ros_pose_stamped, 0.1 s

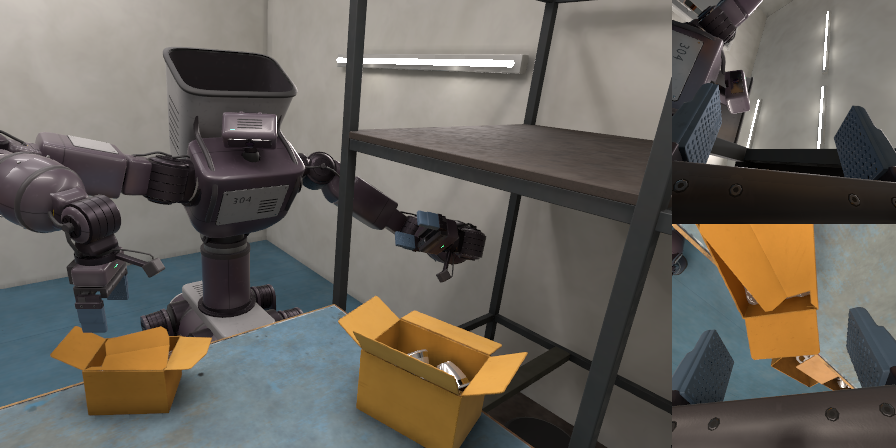R 549 -444 209, -5 4 -100, 85 -52 -6, 94. L 655 212 286, -36 -90 26, 68 -7 73, 94. Camera 1359 -552 633, -75 57 -32, 59 81 5
right_pose: {position: {x: 0.5494, y: -0.4443, z: 0.2087}, orientation: {x: -0.872, y: -0.488, z: 0.010, w: 0.028}}
right_gripper: {position: 0.0940}
left_pose: {position: {x: 0.6546, y: 0.2116, z: 0.2856}, orientation: {x: 0.601, y: 0.101, z: -0.416, w: 0.675}}
left_gripper: {position: 0.0940}

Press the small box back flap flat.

finished: true
